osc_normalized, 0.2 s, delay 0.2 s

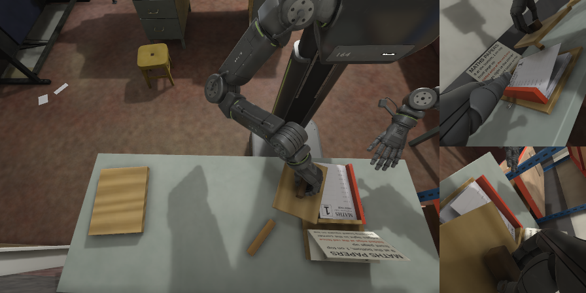R 426 -136 840, 33 -10 -94, 27 96 -1, 15, tips 14 26 104, 17 53 105, 3 53 105, -10 52 102, -23 50 92. L 290 141 789, 26 -16 -95, -83 47 -31, 26, tips 47 -87 63, 22 -121 81, 4 -129 86, -15 -122 82, -33 -103 71. Base. Camera 590 -361 1484, -41 -5 -91, -4 100 -4

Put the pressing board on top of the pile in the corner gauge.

[-0.036, 0.253, -0.037, 0.000, 0.007, 0.189, 1.00, 0.000, 0.000, 0.000, 0.000, 0.000, 0.000, 0.000, 0.000, 0.000, 0.000, 0.000, 0.000, 0.000, 0.000, 0.000, 0.000, 0.000, 0.000, 0.000, 0.000, 0.000, 0.35, 0.000, 0.000, 0.000, 0.000, 0.000, 0.000, 0.000, 0.000, 0.000, 0.000, 0.000, 0.000, 0.000, 0.000, 0.000, 0.000, 0.000, 0.000]
